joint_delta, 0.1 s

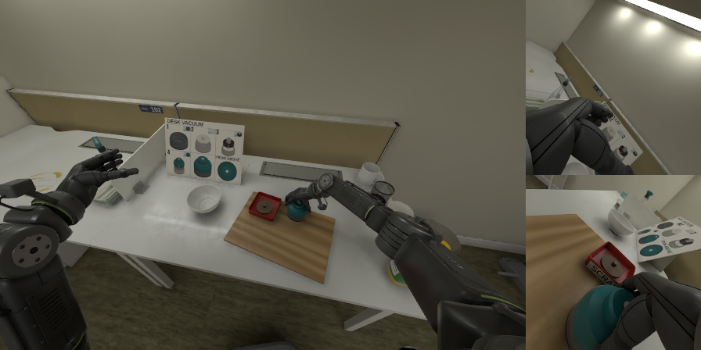R joints 50 30 -62 47 97 -50 -66, 604 -212 54, 0 1 -100, 49 87 1, 81, tips 12 -14 102, 17 90 104, 3 87 105, -11 88 102, -24 87 86. L joints 7 19 22 144 38 -70 86, 476 254 459, 67 -73 -11, -73 -68 4, 81, tips 13 10 103, 18 -89 104, 3 -89 105, -11 -90 102, -24 -88 86. Torso joints 795. Base. Camera 135 -9 719, 71 -8 -69, -11 -99 0

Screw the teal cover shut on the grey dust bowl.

R499503499505498503505494t501506502i500498501m500497500r500497500l500497502 B500500500
